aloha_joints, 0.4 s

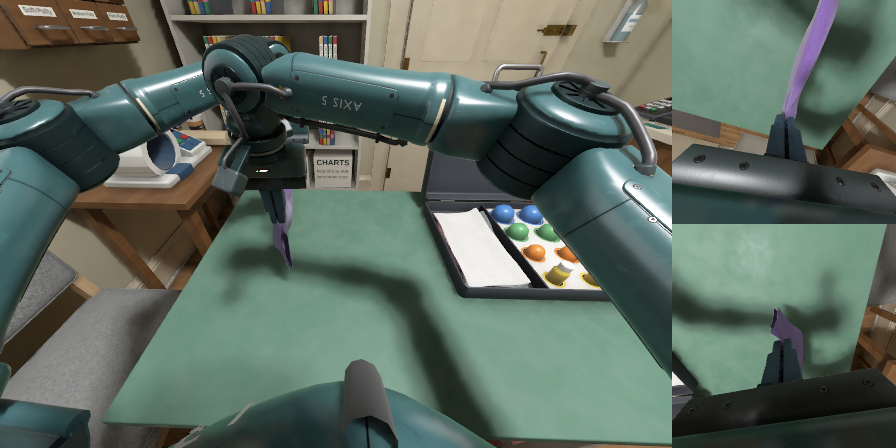R joints 105 -9 -84 74 -83 95 -105, 413 139 175, 13 3 -99, -16 99 1, 2. L joints 102 26 -87 68 -89 97 -129, 588 168 172, 13 2 -99, -17 99 -1, 2. Torso joints 259. Base. Head 6 40. Camera 114 9 416, 76 7 -65, 10 -100 0
[1.783, 0.455, -1.521, 1.178, -1.549, 1.688, -2.246, 0.02, 1.841, -0.154, -1.463, 1.300, -1.452, 1.661, -1.834, 0.02, 0.259, 0.000, 0.000, 0.000, 0.098, 0.701]

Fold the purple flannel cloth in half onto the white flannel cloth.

[1.783, 0.456, -1.521, 1.181, -1.551, 1.686, -2.244, 0.01, 1.841, -0.153, -1.463, 1.304, -1.451, 1.662, -1.831, 0.03, 0.259, 0.003, -0.022, -0.007, 0.098, 0.702]
